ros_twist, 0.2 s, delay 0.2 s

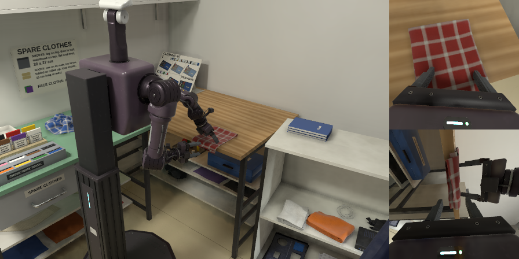R 475 -88 791, 94 -34 -5, 4 -1 100, 55. L 589 -96 819, 51 -19 -84, -35 -94 0, 96. Base. Camera -770 -1034 1661, 71 55 -43, 62 -78 2

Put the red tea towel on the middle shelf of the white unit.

right_twist: {linear: {x: 0.006, y: -0.002, z: 0.001}, angular: {x: 0.00, y: 0.00, z: 0.00}}
right_gripper: {position: 0.055}
left_twist: {linear: {x: 0.001, y: -0.003, z: 0.000}, angular: {x: 0.00, y: 0.00, z: 0.00}}
left_gripper: {position: 0.096}
cmd_vel: {linear: {x: 0.000, y: 0.000}, angular: {z: 0.00}}
